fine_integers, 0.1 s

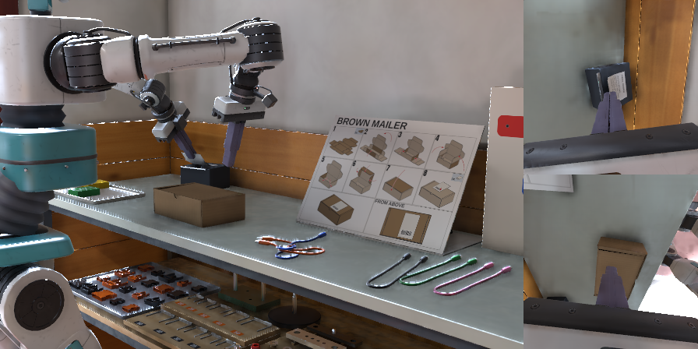R 503 -94 158, 3 34 -94, -100 4 -2, 0. L 688 301 120, 64 15 -75, 73 17 66, 0. Base. Camera -577 -1350 393, 68 72 -16, 72 -69 0
50323,-9423,15786,-19890,20543,3223,0,68828,30063,11978,16136,20319,7635,11,0,0,0

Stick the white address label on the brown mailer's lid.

50273,-9441,15820,-19888,20540,3221,0,68828,30092,15297,16134,20347,7560,0,-8,-2,1
